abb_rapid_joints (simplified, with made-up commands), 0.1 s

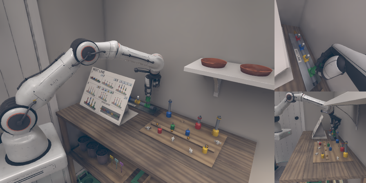R joints 0 47 63 21 64 -90, 802 120 130, -2 1 -100, 58 81 0, 5, tips 22 51 177, 34 77 178, 9 79 179, -14 61 79, -31 60 72. Torso joints 488. Base. Camera 110 -727 639, 52 74 -41, 82 -57 2
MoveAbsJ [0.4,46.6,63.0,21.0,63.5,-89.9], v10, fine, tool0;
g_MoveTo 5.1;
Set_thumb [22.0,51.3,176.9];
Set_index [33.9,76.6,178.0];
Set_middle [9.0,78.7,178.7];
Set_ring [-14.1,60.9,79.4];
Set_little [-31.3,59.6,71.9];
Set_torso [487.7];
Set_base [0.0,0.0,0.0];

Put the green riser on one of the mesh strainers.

MoveAbsJ [0.4,47.1,63.5,22.0,62.3,-90.6], v60, fine, tool0;
g_MoveTo 0.0;
Set_thumb [22.2,61.8,174.4];
Set_index [32.9,72.1,176.1];
Set_middle [8.4,71.0,175.3];
Set_ring [-14.5,60.9,79.4];
Set_little [-30.6,59.3,72.4];
Set_base [-0.1,-0.1,0.0];
